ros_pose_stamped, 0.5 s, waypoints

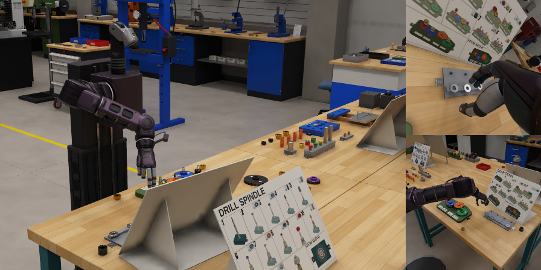R 524 -278 985, 0 0 -100, 78 -63 0, 42, tips 13 12 105, 20 66 105, 6 66 105, -8 34 55, -18 33 50. Base. Camera 1754 -1464 1671, -62 73 -29, 76 65 2
pose: {position: {x: 0.5237, y: -0.2782, z: 0.9848}, orientation: {x: -0.903, y: -0.430, z: 0.001, w: 0.001}}
gripper: {position: 0.0417}
thumb: {thumb_x: 0.0126, thumb_y: 0.0120, thumb_z: 0.1047}
index: {index_x: 0.0201, index_y: 0.0662, index_z: 0.1050}
middle: {middle_x: 0.0058, middle_y: 0.0665, middle_z: 0.1054}
ring: {ring_x: -0.0080, ring_y: 0.0340, ring_z: 0.0552}
little: {little_x: -0.0176, little_y: 0.0327, little_z: 0.0499}
base: {forward: 0.0000, left: 0.0000, turn_left: 0.000}

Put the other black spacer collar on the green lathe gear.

pose: {position: {x: 0.5326, y: -0.3235, z: 0.9820}, orientation: {x: -0.923, y: -0.386, z: 0.001, w: 0.001}}
gripper: {position: 0.0420}
thumb: {thumb_x: 0.0127, thumb_y: 0.0117, thumb_z: 0.1047}
index: {index_x: 0.0201, index_y: 0.0664, index_z: 0.1050}
middle: {middle_x: 0.0057, middle_y: 0.0665, middle_z: 0.1054}
ring: {ring_x: -0.0080, ring_y: 0.0340, ring_z: 0.0553}
little: {little_x: -0.0174, little_y: 0.0326, little_z: 0.0506}
base: {forward: 0.0001, left: 0.0001, turn_left: 0.000}
